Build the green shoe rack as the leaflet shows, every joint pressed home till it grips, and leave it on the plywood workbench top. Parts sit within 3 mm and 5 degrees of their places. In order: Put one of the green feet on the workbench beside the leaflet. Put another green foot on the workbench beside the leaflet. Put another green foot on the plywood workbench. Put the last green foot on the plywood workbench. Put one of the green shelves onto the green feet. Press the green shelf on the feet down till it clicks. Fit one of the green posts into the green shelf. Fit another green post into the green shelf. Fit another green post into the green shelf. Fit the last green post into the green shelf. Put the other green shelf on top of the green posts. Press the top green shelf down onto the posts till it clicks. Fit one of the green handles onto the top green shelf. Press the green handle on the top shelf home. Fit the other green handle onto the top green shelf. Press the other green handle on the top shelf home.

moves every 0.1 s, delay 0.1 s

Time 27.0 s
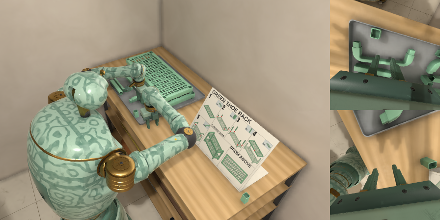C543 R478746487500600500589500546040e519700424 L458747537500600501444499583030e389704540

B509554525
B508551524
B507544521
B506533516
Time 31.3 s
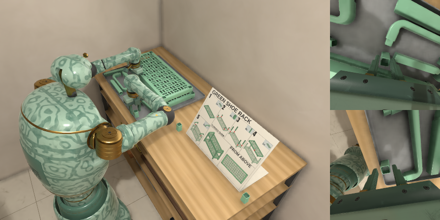C543 R454753519500600500584500554040e497706461 L450755590500600498437501577030e385706558

R499505499 L500507499
R499502499 L500503499500500500500
hold
hold
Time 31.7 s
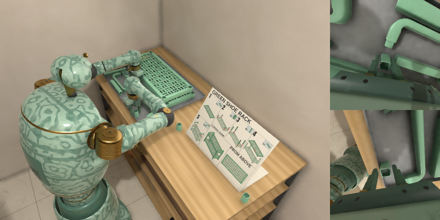C543 R454756519500600500584500554040e497708461 L449759590499600498437501577030e385708557

R500499500500500500460 L500499500500500500470
hold
hold
hold
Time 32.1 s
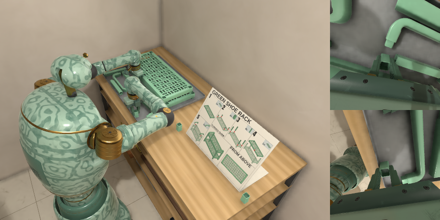C543 R454756519500600500584500554024e497707461 L450759590499600498437501577024e386708557

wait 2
R499497499 L499496499
R500493499 L499492499
R500486499 L499486500
R500479499 L499480499
R502474497500499500500 L498475498500498500500
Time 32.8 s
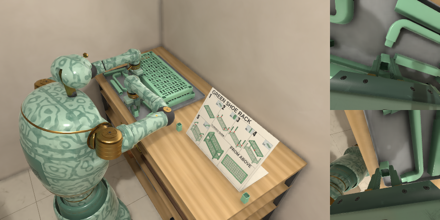C543 R454753519500600500584500554024e497705461 L449756590499600498437501577024e385707557

R507473493e507483497 L496473496500495500500
R516478484499498500500e515488486 L492477490500488500500
R525486475499496500500 L486485483500481501500
R533494467500495500500 L480494477500474501500
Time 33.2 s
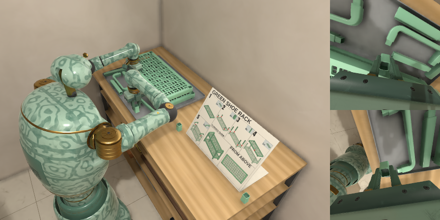C543 R457742516500600500583500555024e501698459 L448746588500600499430501571024e382702560

R539501461500495500500 L477500474499469501500
R541504458499495500500e527508452 L476503472499467501500
R541503459499494500500e522510451 L476503472499467501500
R541504459499494500500 L476503473499467501500
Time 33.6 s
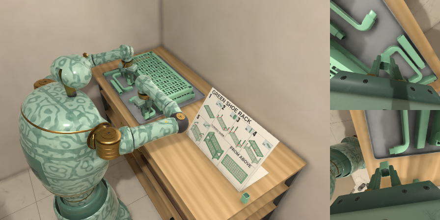C543 R473742501499600501579500561024e513699441 L439744578500600500406500535024e368701564

R542503459499494500500 L476503473499467501500
R541503459499494500500 L476503472499467501500
R541504459499494499500 L476503472499467500500
R539504461499495499500 L476503473500467500500
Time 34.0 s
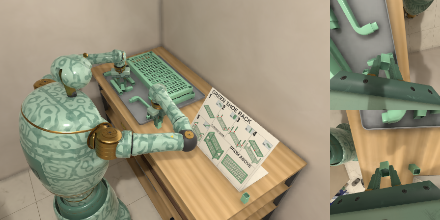C543 R491743483499600501573500568024e520702418 L429746567499600499401499487024e356698565

R535503464499495500500 L476503473500467501500
R527502473499496500500e498503468 L478503474499468501500
R517501483 L480503476499471501500
R508501492 L485502483499479501500
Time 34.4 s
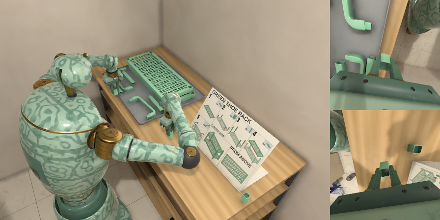C543 R505744469499600500568501574024e521703399 L419747555499600500418499443024e347695565

L490501489499487500500
L495500494500493500500
hold
hold
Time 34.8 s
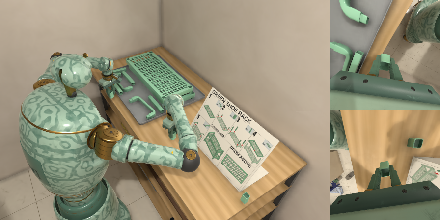C543 R508744467499600500568501574024e520703397 L414748550499600499433499426024e343694565

hold
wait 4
B500499499
B498493497
R500499500 B495485493
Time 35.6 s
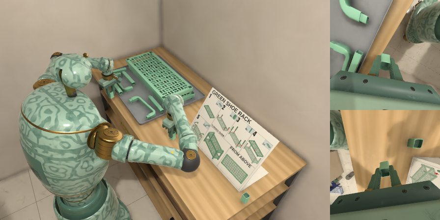C543 R508744467499600499568501574024e520703397 L414748550499600499433499426024e343694565

B493477488
B491470484
B489464481
B487458478
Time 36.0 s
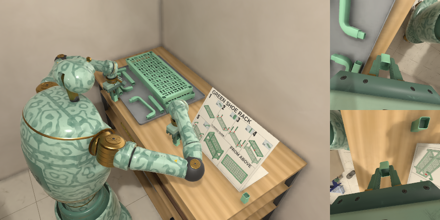C543 R514744455499600499570501571024e524703384 L423748541499600499431499428024e353694558

B486453476
B484449474
B483447473
B483446472
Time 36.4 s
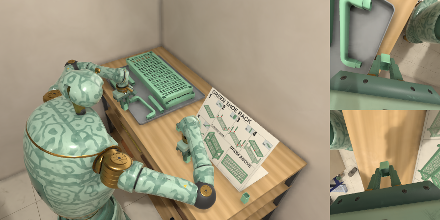C543 R526744427499600499575501566024e531703356 L442748519499600499426498433024e372694542

B483446472
B484448473
B485451475
B486454477
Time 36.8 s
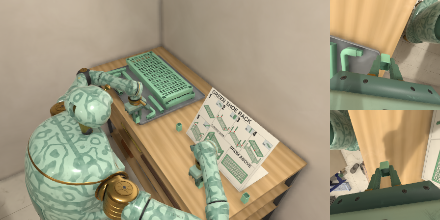C543 R537744394499600500580501560024e537703323 L461748493499600499420499439024e394694521

B487459479
B489465482
B492472485
B494479489
